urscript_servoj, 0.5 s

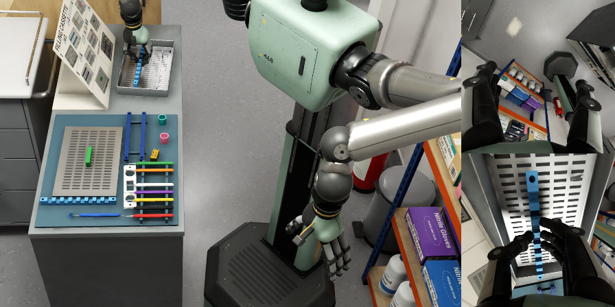R joints 73 109 -120 85 -51 11 -70, 106 -696 59, -9 7 -99, -73 68 11, 8, tips 0 -16 144, 23 10 147, 0 10 146, -23 10 146. L joints -19 124 19 121 -70 25 -133, 422 397 351, 0 0 -100, 0 -100 0, 126, tips 0 76 145, 23 -74 147, 0 -74 147, -23 -74 147. Torso joints 915. Base. Camera 1143 795 1487, -50 -47 -73, -74 67 6
servoj([1.2813, 1.9103, -2.0986, 1.4826, -0.8865, 0.1924, -1.2271]) # right
rq_move(238) # right
set_thumb([0.000, -0.016, 0.144]) # right
set_index([0.023, 0.010, 0.147]) # right
set_middle([0.000, 0.010, 0.146]) # right
set_ring([-0.023, 0.010, 0.146]) # right
servoj([-0.3391, 2.1590, 0.3353, 2.1051, -1.2162, 0.4363, -2.3280]) # left
rq_move(0) # left
set_thumb([0.000, 0.076, 0.145]) # left
set_index([0.023, -0.074, 0.147]) # left
set_middle([0.000, -0.074, 0.147]) # left
set_ring([-0.023, -0.074, 0.147]) # left
set_torso([0.915])
set_base([0.000, 0.000, 0.0000])

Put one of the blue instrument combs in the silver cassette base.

servoj([1.2805, 1.8953, -2.1197, 1.4722, -0.8650, 0.1985, -1.2281]) # right
rq_move(255) # right
set_thumb([0.000, 0.006, 0.134]) # right
set_index([0.023, -0.002, 0.142]) # right
set_middle([0.000, -0.002, 0.141]) # right
set_ring([-0.023, -0.004, 0.140]) # right
set_base([0.000, 0.000, 0.0003])
